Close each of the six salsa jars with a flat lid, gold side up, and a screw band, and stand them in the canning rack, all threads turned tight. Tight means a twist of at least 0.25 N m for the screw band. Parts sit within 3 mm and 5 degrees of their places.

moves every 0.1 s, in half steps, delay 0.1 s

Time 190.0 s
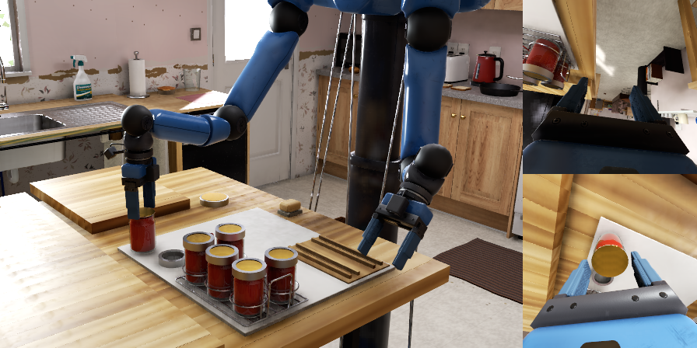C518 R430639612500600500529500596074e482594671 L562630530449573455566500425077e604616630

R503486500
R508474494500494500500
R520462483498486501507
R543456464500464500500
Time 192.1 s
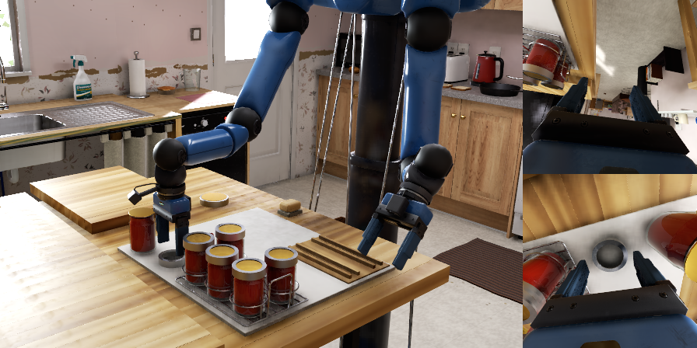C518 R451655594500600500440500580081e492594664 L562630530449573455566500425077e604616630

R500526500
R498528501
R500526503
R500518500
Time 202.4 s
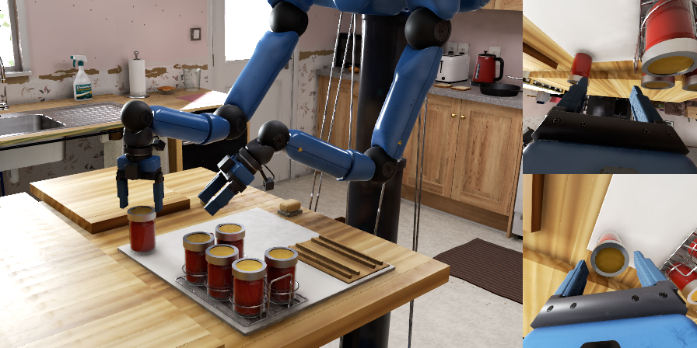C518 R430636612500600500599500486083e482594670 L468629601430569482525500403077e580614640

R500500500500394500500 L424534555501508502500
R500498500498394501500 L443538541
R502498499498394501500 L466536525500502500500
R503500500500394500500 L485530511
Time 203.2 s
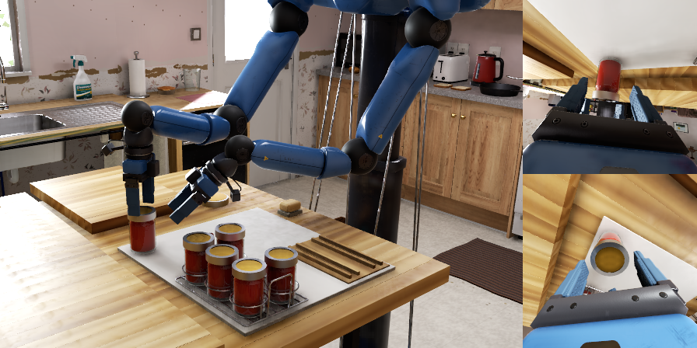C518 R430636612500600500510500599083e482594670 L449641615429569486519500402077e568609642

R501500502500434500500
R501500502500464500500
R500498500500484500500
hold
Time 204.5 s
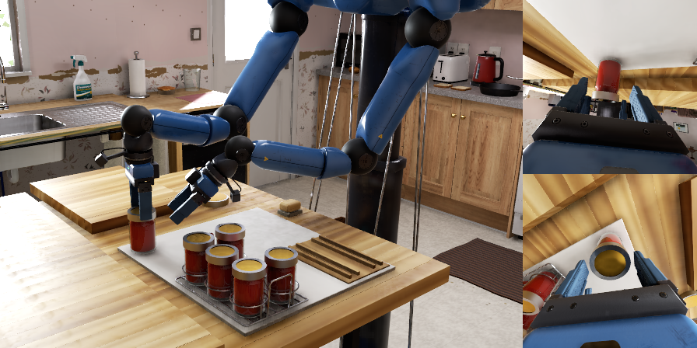C518 R430639611500600500458500591079e482594671 L449641615429569486519500402077e568609642

hold
hold
R502500499500504500500
R502502499500518500500
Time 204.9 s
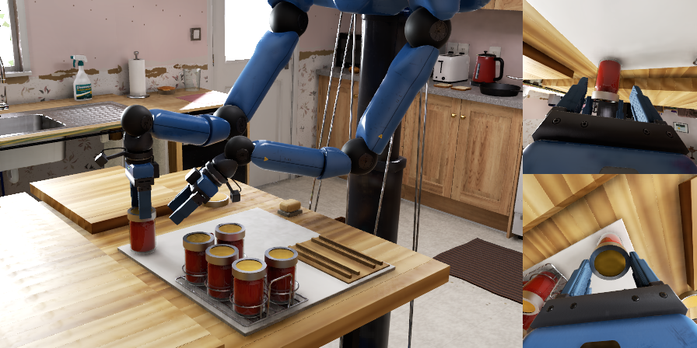C518 R430639611500600500459500591069e482594671 L449641615428569486519500402077e568609642

R500506500500538500500
R500506500498570501500
R500506500500596500500
R500506500500608500500
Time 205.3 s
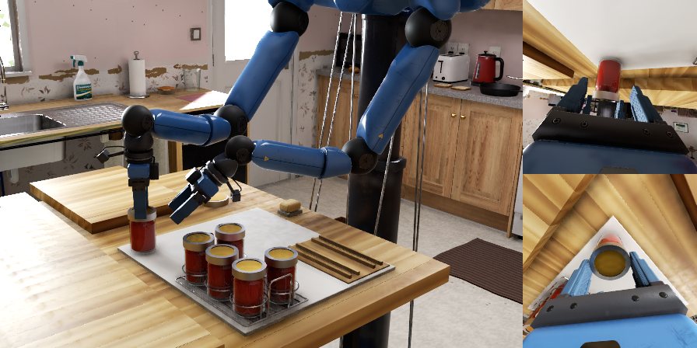C518 R430639612500600500498500600069e482594671 L449641615428568486519500402077e568609642

R500506500500610500500
R500506500500610500500
R500506500500612500500 L497500500
R499506498500612500500 L490508497
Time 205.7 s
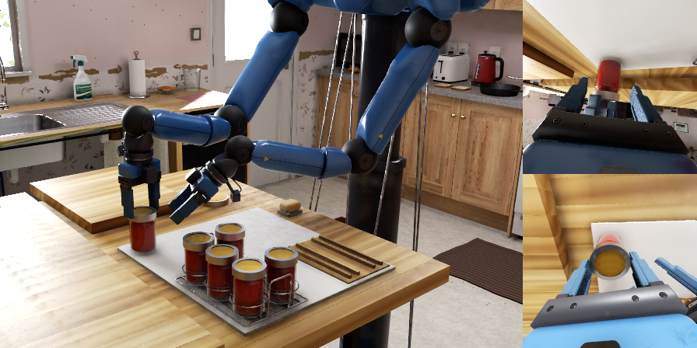C518 R430639612500600500572500569069e482594671 L449641615428569486519500402077e568609642

R499506498500610500500 L479520495
R499506498500610500500 L462534493
R499506498500612500500 L446542487
R499506498500612500500 L441538486
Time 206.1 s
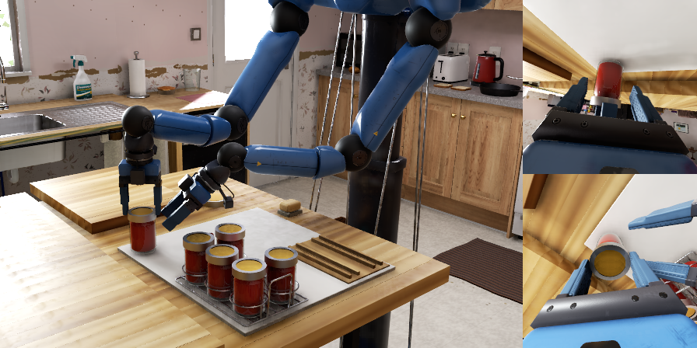C518 R430639612500600500600500492069e482594671 L442647614428568486519500402077e564607641

R499506498500610500500 L442530488
R500506500500608500500 L451516491
R500504500500602500500 L465506493
R501504502500574500500 L480502497
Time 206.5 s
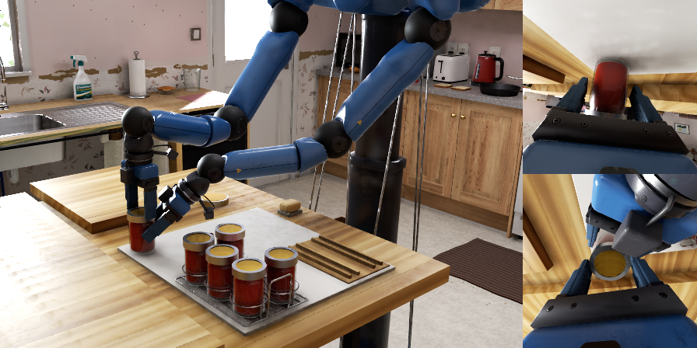C518 R430640611500600500554500416069e482594671 L430652611428569486519500402077e548595637

R501504502500544500500 L490500500500500500475
R500502500500522497500
hold
R500502500500500500500
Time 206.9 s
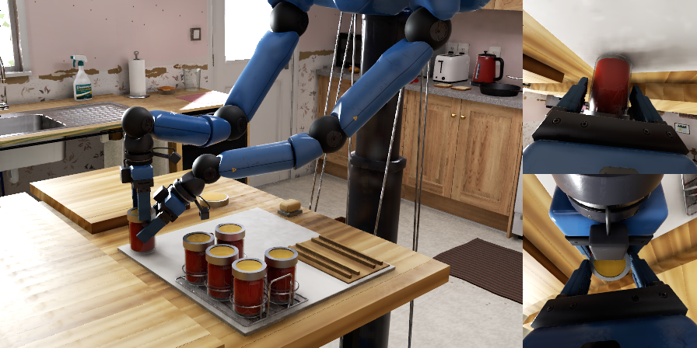C518 R430640611500600500536500407069e482594671 L429652611428569486519500402077e546593637

hold
L500500500
R500502500500502500500
R500502500500516500500
R500500500500532500500
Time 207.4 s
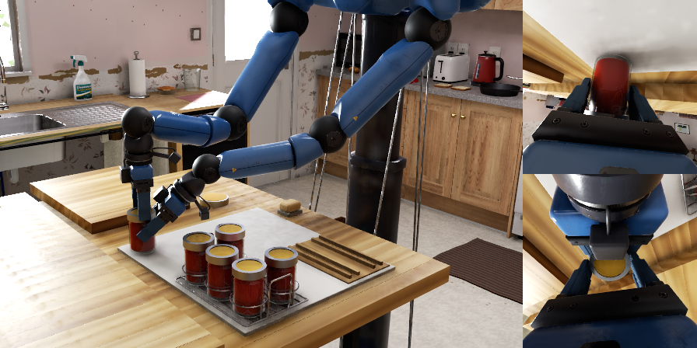C518 R430640611500600500535500406069e482594671 L429652611428569486519500402067e547593637

R500500500500540500500
R500498500500544500500
R500498500500538500500
R499496498498528501500
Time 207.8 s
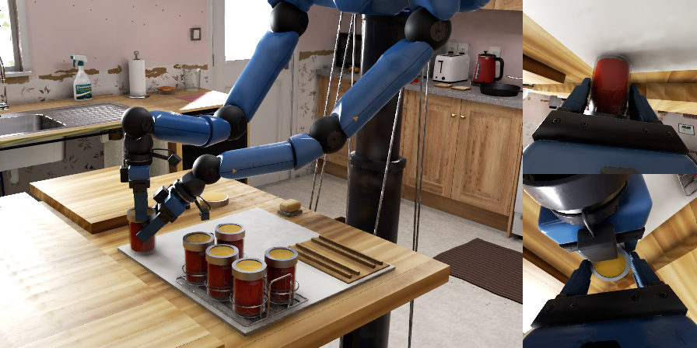C518 R430640612500600500509500400070e482594671 L429652611428569488516500401067e547594637

R499496498498518501500
hold
hold
hold
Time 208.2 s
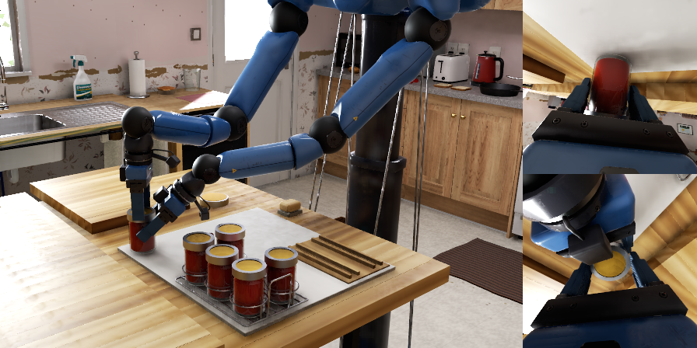C518 R430640612500600500500500400069e482595671 L429652611428569488517500401067e547594637

hold
R500498500500504500510 L500500500500496500510
R500498500500504500508 L500500500500496500509
hold
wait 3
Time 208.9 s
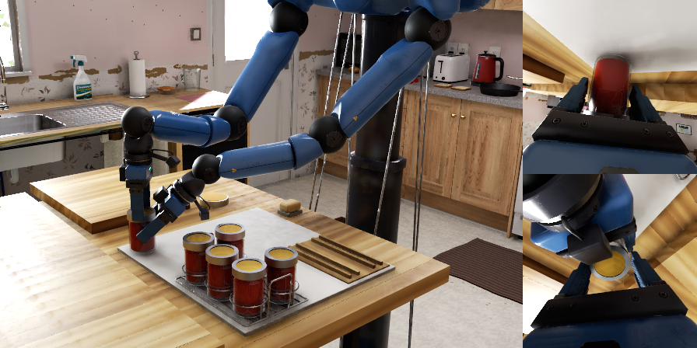C518 R430640611500600500499500400077e482594671 L429653611428569487518500402076e547593637

R501496502
R501490502
R501476502497500502500
R501454504492500506500
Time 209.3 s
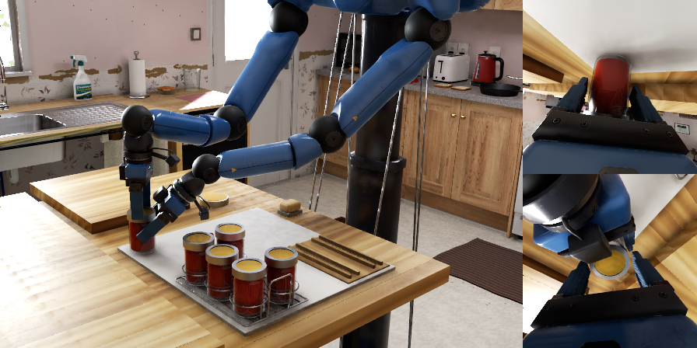C518 R430639611500600500499500400077e482594671 L429653611429569486519500402076e546593637

R499444523485502513517
R501448549476504522500
R505460575476504525500
R509474597483506520500 L501498502
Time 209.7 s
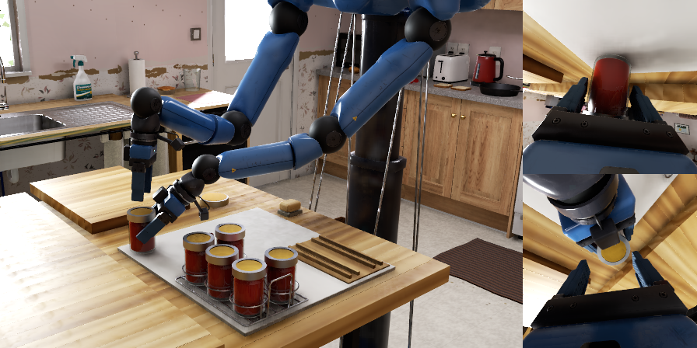C518 R430628616489599488498488401077e486601678 L429653611429569486519500402076e546593637

R519486607489506515500 L501496502
R532494608491506511500 L500492500501500494500
R547496599493506510500 L500484500503500488500
R566496588495506506500 L499470498504500478500
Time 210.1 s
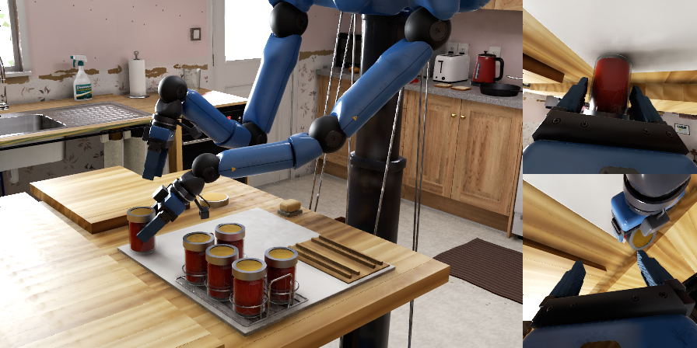C518 R434624639476594478496476403094e498613696 L429652611430570486519500402076e546593637

R581498577497506502500 L499462498504500472500
R589502568497506500500 L500462500506500474500
R584514558500506497500 L501472502505500479500
R565530542502504496500 L500482500502500486500
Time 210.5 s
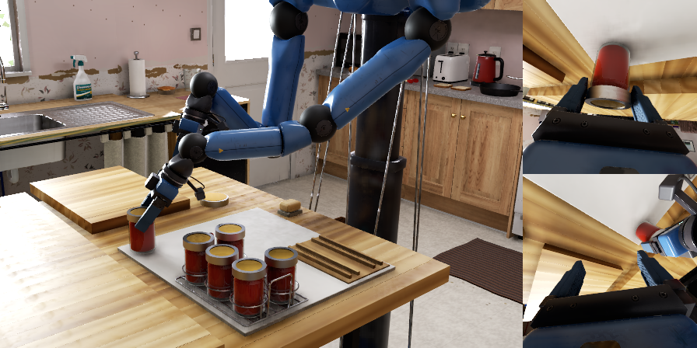C518 R451623656472593475492472404094e515618711 L429645611443582489519500402076e539585635

R544538527504502492500 L500492500
R525536514509500489500
R512528506511500487500
R504516502507500492500
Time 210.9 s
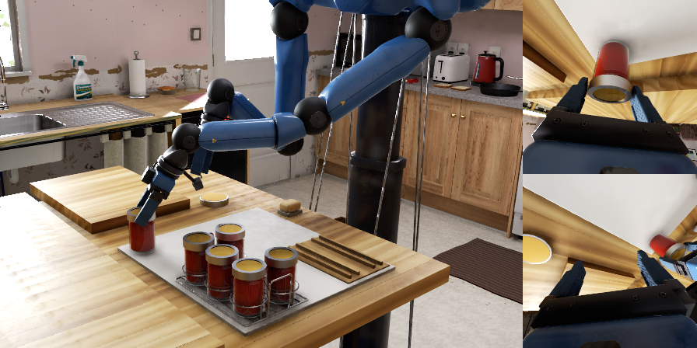C518 R461630663476595479489476404094e525619719 L429642611448585490519500402076e536581635

R501506502 L502500499500500500475
R501502502502500499500
L501498502
hold
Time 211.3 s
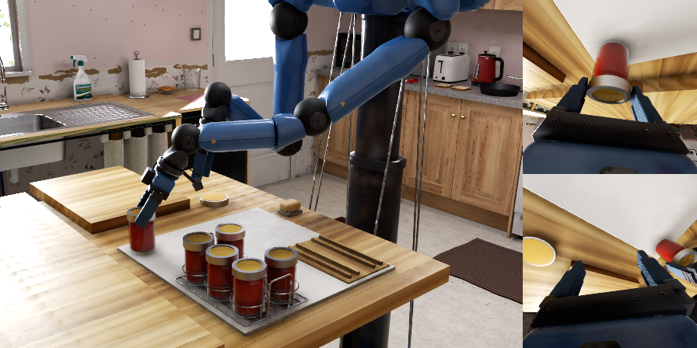C518 R462632663480596482488479403094e524619718 L429643611449585490519500402076e536581635

hold
hold
hold
hold
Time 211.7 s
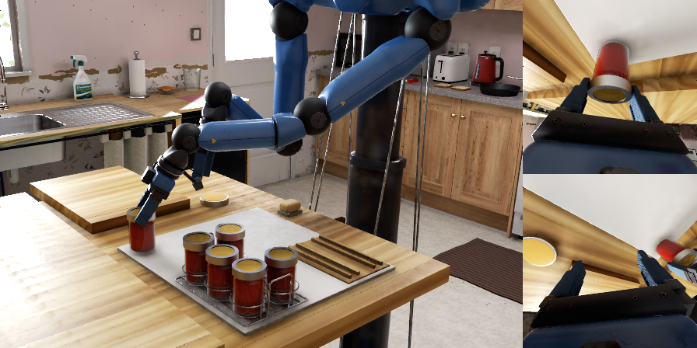C518 R462632663480596482488479403094e524619719 L429642611449585490519500402070e536581635

hold
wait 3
L499502498
hold
hold
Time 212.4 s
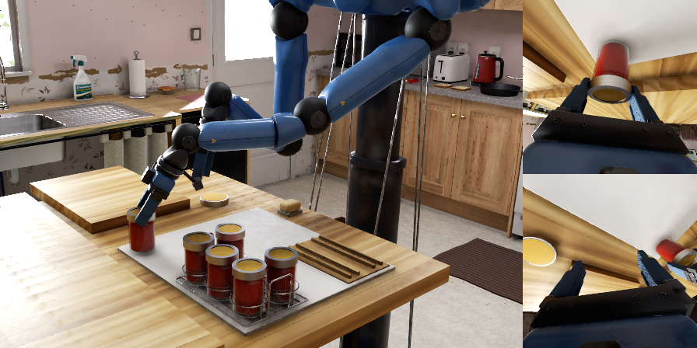C518 R462632663479596482488479403094e524619718 L429642611449585490519500402070e536581635

hold
L499496498
L500486497
L500462497500498500500
L500436497500494500500
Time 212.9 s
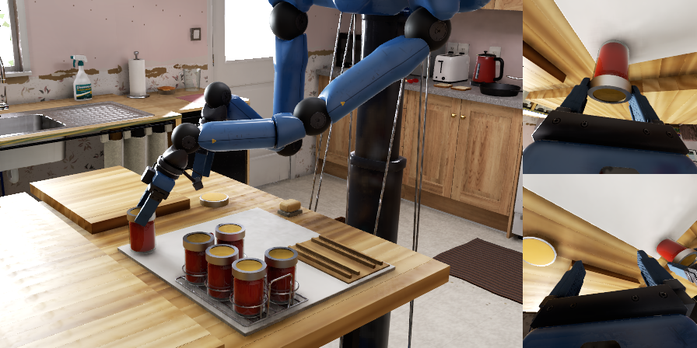C518 R462632663480596482488479403094e524619718 L429642611449585490519500402070e536581635

L507416492500488500500
L514410485500480503500
L520422476500476503500
L524438468500476500500
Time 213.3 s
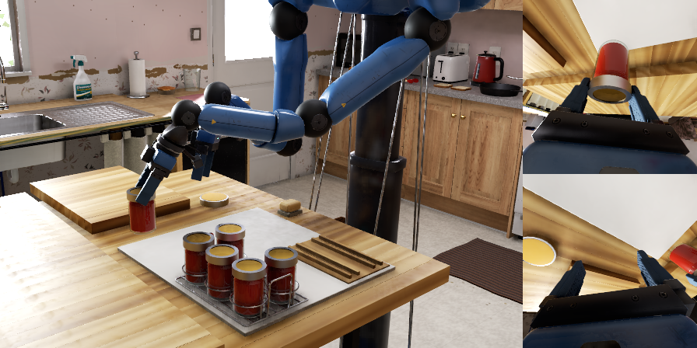C518 R462632663480596482488479403094e524619718 L430626609450585485528500404070e537583635

L529454459500476500500
L537466449500474500500
L547474439500472500500
L554476431498470501500
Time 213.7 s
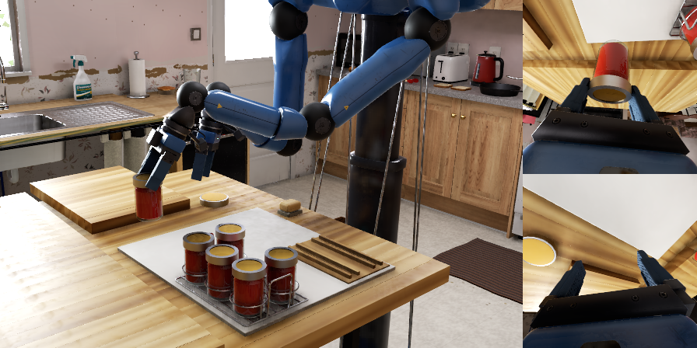C518 R462632663480596482488479403094e524619718 L438615598455586475548500412070e540585632

L560478426498468501500
L563476427500466500500
L567478432500466500500
L571478441498466501500
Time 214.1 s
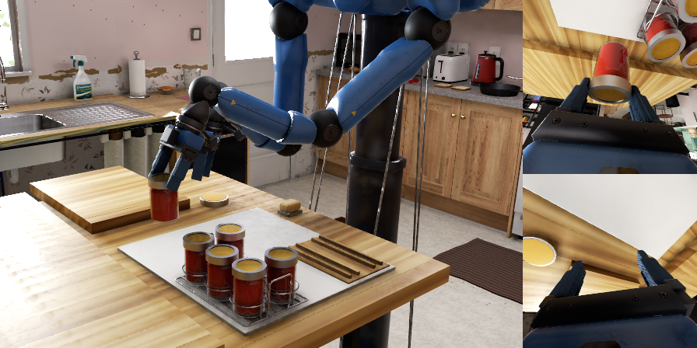C518 R462632663480596482488479403094e524619718 L451611582462586465568500427070e545589628

L579478452498466501500
L586478462500466500500
L592476473500466500500
L595476478500466500500
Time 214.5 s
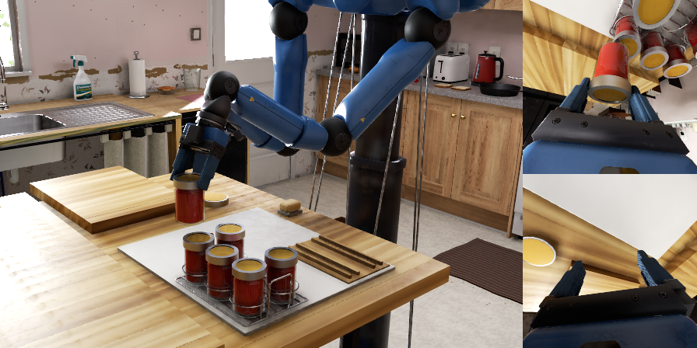C518 R462632663480596482488479403094e524619718 L466607573471585457583500444070e549593626

L593480482500466500500
L586482482500468500500
L574494486499474498500
L559508489499478498500
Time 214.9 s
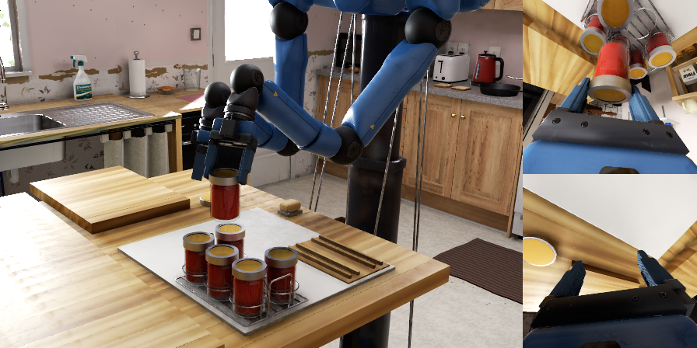C518 R462632663480596482488479403094e524619718 L486603568482585451594501466070e556598626

L546524491500480500500
L535538494500480500500
L528556497500480500500
L520568497500482500500
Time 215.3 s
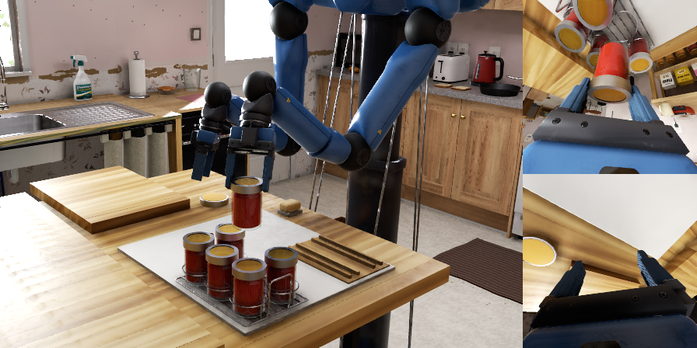C518 R462632663480596482488479403094e524619718 L497609566490586449598500482070e562602627

L516572498500488500500
L510570500500494500500
L506556501
L502538503
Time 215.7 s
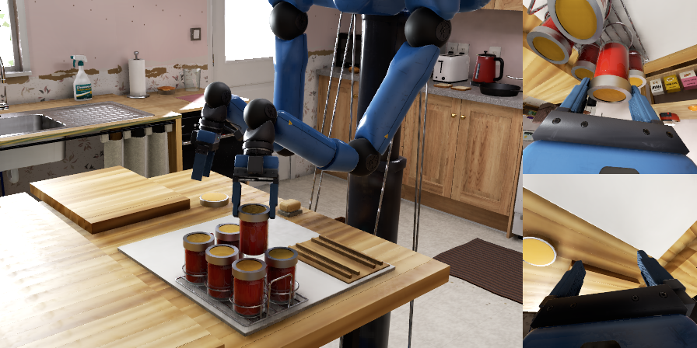C518 R462632663480596482488479403094e524619718 L500625565495586448600500491070e568607630

L502520503
L501506502
hold
hold
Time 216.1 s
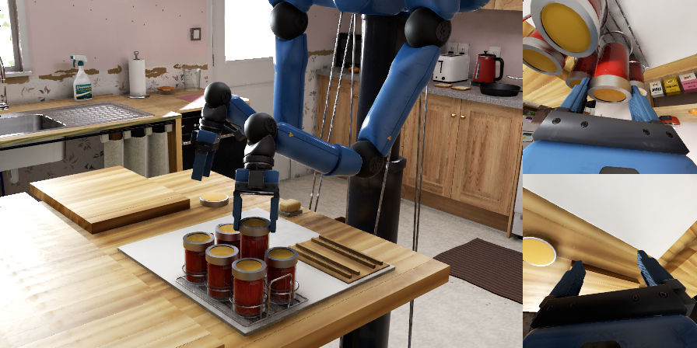C518 R462632663480596482488479403094e524619718 L501631565496586449600500491070e570608631

hold
hold
L500496503
L501496504
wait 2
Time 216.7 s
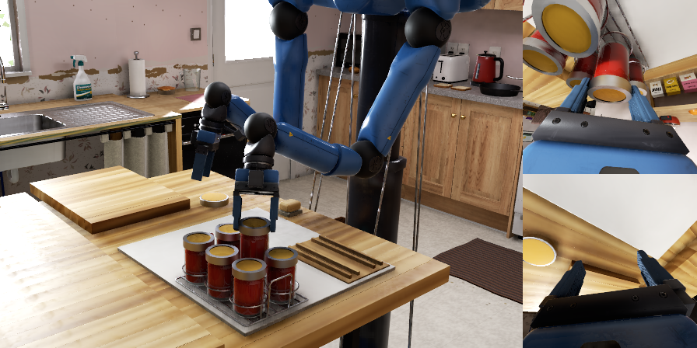C518 R462632663480596482488479403094e524619718 L501631566495586449600500491070e570608631

hold
L501506502497498500500
L501514502
L501520502
L501524502
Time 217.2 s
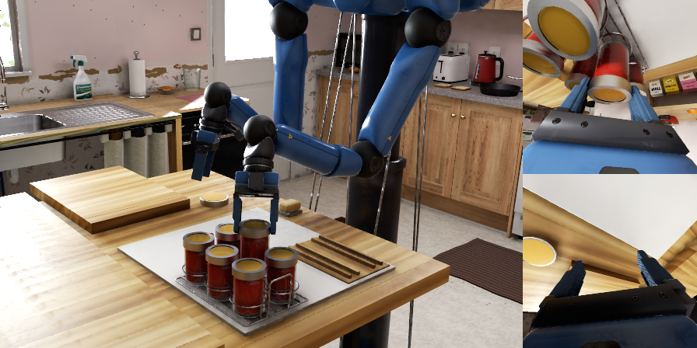C518 R462632663480596482488479403094e524619718 L501633566496585448600500492070e570608632

L501528502
L500526503
L500520503
L501512502
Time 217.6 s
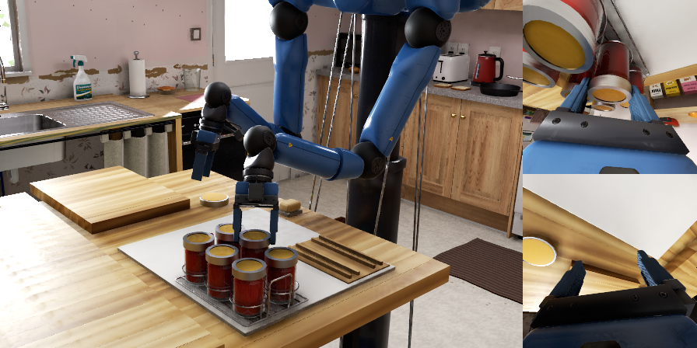C518 R462632663480596482488479403094e524619718 L501639566496585448600500492070e572609632

L501506502
L501504502500502500510
L501502502500502500507
hold
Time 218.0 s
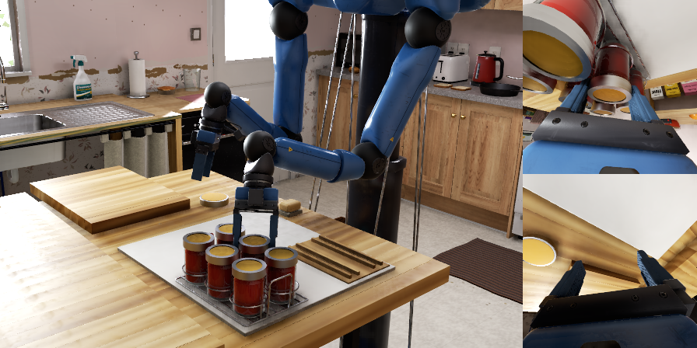C518 R462632663480596482488479403094e524619718 L501641566496585448600500492070e572609633

hold
hold
L500500500
L500498500
L500494503
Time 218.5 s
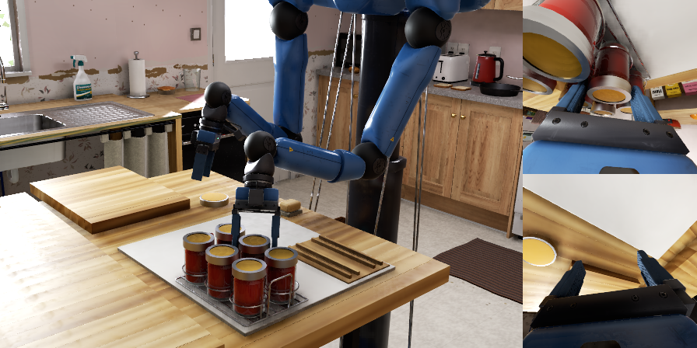C518 R462632663480596482488479403094e524619719 L501642566496585448600500491077e572610633

L500486507
L501466514
L501450522498504501500
L499450526493518500500
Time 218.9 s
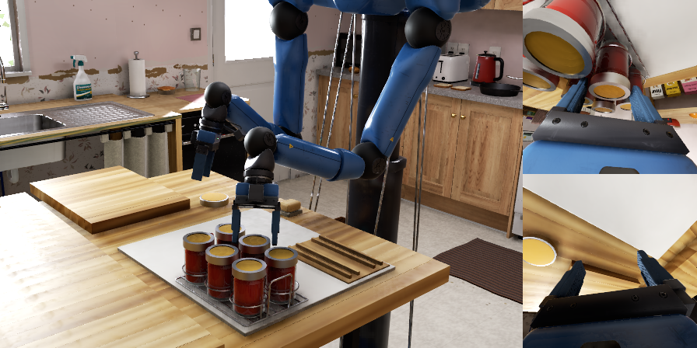C518 R462632663480596482488479403094e524619718 L501638567496585448600500491077e572609633

L496462528487530502518
L493476535484536505500
L491486539484538505500
L490496537486534505500
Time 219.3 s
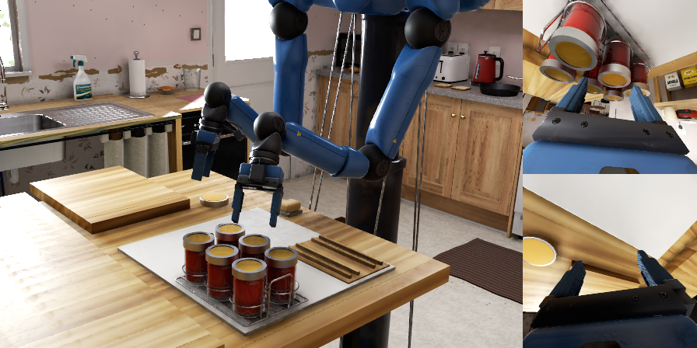C518 R462632663480596482488479403094e524619718 L500629574483580443596500472077e578613638

L490504534489530505500
L493508528491522504500
L494508522494514502500
L496506515498506501500
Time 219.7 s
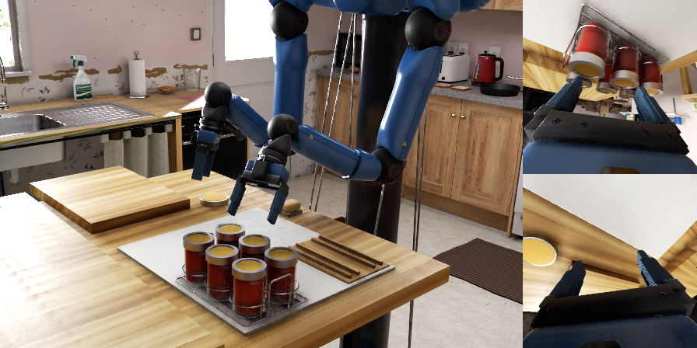C518 R462632663480596482488479403094e524619718 L498629581467574441587500451094e586616643

L497502510
hold
hold
hold
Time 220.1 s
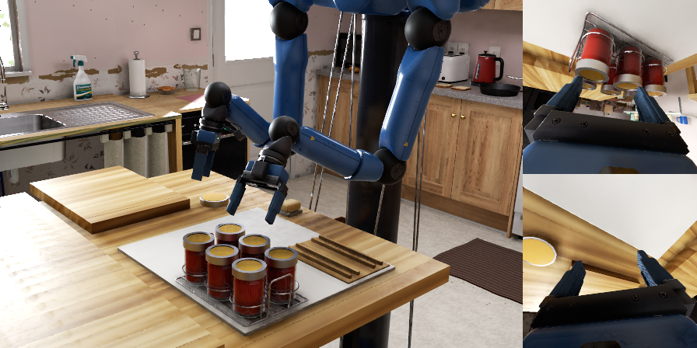C518 R462632663480596482488479403094e524619718 L497630584465573442586500449094e588616644

hold
hold
L502502499
hold
L500500500
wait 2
L502496503
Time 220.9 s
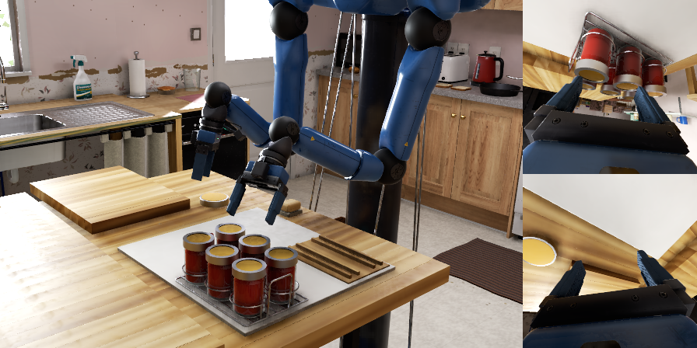C518 R462632663480596482488479403094e524619718 L497631584465573442586500449094e588616644

L505488506
L509470516
L516454525
L520444530
